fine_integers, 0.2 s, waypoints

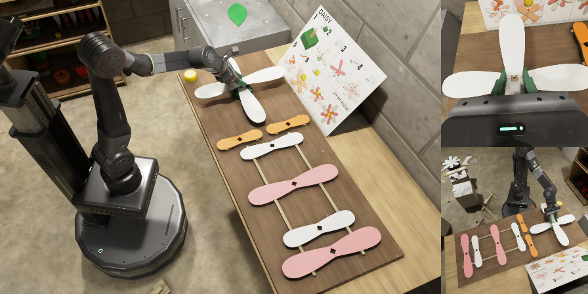R 493 361 902, 60 33 -73, 49 -87 0, 35. Base. Camera 541 -619 1873, -7 56 -83, 99 14 1
49342,36107,90221,-26749,-6942,-10540,3486,0,0,0

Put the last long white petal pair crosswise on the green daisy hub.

49321,36072,89676,-26707,-6944,-10534,0,52,9,1
